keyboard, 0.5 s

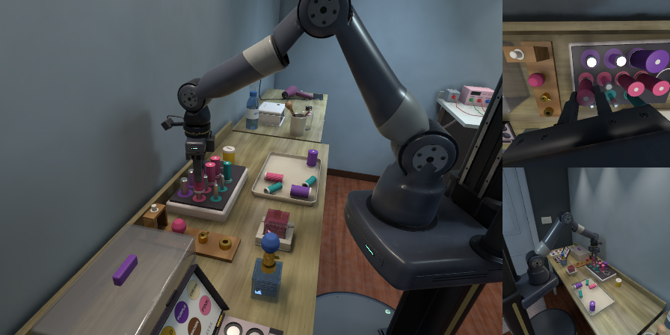R -128 418 718, 0 100 0, -3 0 100, 30. Base. Camera 1344, 2 48 88, 100 -4 0

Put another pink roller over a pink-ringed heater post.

> f22 z15
